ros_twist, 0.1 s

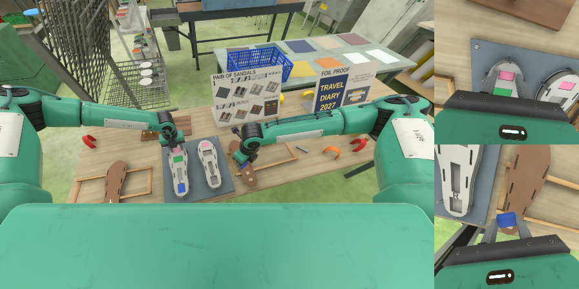R 419 -119 901, -1 0 -100, 66 -75 -1, 41. L 526 214 847, 0 0 -100, 25 -97 0, 42. Base. Head 0 57. Camera 126 0 1506, 55 0 -84, 0 -100 0

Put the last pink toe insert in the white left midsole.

right_twist: {linear: {x: 0.001, y: 0.001, z: 0.076}, angular: {x: 0.00, y: 0.00, z: 0.00}}
right_gripper: {position: 0.037}
left_twist: {linear: {x: 0.001, y: 0.001, z: 0.080}, angular: {x: 0.00, y: 0.00, z: 0.00}}
left_gripper: {position: 0.048}
cmd_vel: {linear: {x: 0.000, y: 0.000}, angular: {z: 0.00}}
head: {pan: 0.00, tilt: 0.00}
